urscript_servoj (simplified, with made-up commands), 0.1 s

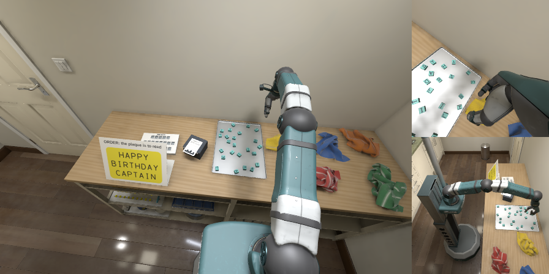R joints 7 63 40 67 0, 738 -73 264, -45 6 -89, 88 -12 -45, 26, tips 15 18 124, 15 75 125, 6 43 74. Torso joints 763. Base. Camera 16 182 890, 63 7 -77, 12 -99 0
servoj([0.1299, 1.1081, 0.6898, 1.1693, 0.0035])
rq_move(186)
set_thumb([0.015, 0.018, 0.124])
set_index([0.015, 0.075, 0.125])
set_middle([0.006, 0.043, 0.074])
set_torso([0.763])
set_base([0.000, 0.000, 0.0000])

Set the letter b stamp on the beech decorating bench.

servoj([0.1301, 1.1049, 0.6886, 1.1744, 0.0032])
set_index([0.015, 0.074, 0.125])
set_middle([0.006, 0.044, 0.074])
set_torso([0.740])
